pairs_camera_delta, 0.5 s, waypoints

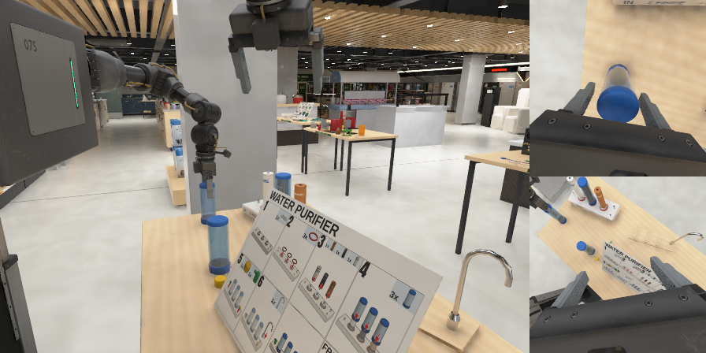R 26 -150 534, 16 71 69, 95 7 -29, 110. L -209 56 1197, 0 96 26, 35 25 -90, 77. Base. Camera 480, 0 -97 -26

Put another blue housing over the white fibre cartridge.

R: position x=+0 y=+0 z=+0 rotation rx=+0.0 ry=+0.0 rz=-0.1 | L: position x=+0 y=+1 z=+0 rotation rx=+0.0 ry=-0.4 rz=-0.2 grip=-37 | base forward=+0 left=+0 turn_left=+0.0
